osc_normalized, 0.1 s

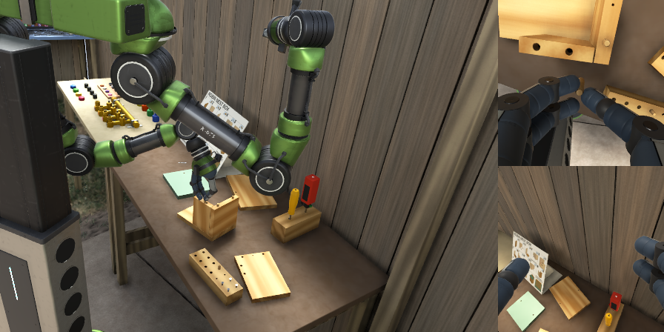R 374 -485 1573, 94 6 -33, 5 -100 -2, 96, tips 0 -57 145, 12 56 146, -12 56 147. L 330 -278 1040, 7 -2 -100, -29 -96 0, 0, tips 0 9 146, 12 -10 147, -12 -8 146. Base. Camera -684 -748 1781, 83 27 -48, 36 -93 11

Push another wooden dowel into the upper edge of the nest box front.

[0.000, 0.000, 0.000, 0.000, 0.000, 0.000, -0.53, 0.000, 0.000, 0.000, 0.000, 0.000, 0.000, 0.000, 0.000, 0.000, 0.017, 0.005, -0.037, 0.007, 0.004, -0.017, 1.00, 0.000, 0.000, 0.000, 0.000, 0.000, 0.000, 0.000, 0.000, 0.000, 0.000, 0.000, 0.000]
